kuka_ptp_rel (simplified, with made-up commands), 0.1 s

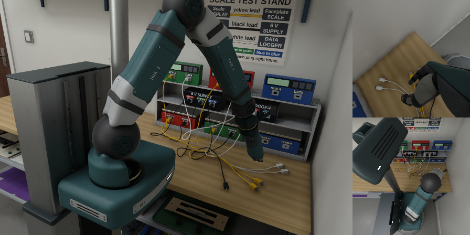R joints -55 23 122 10 135, 353 445 136, 7 84 -54, 32 -53 -79, 17, tips 15 24 124, 15 70 125, 6 43 74. Torso joints 638. Base. Camera 430 -447 584, -40 84 -37, 89 45 5

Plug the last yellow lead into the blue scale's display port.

PTP_REL {A1 -0.43, A2 3.97, A3 -6.68, A4 10.81, A5 4.05}
GRIP(17.6)
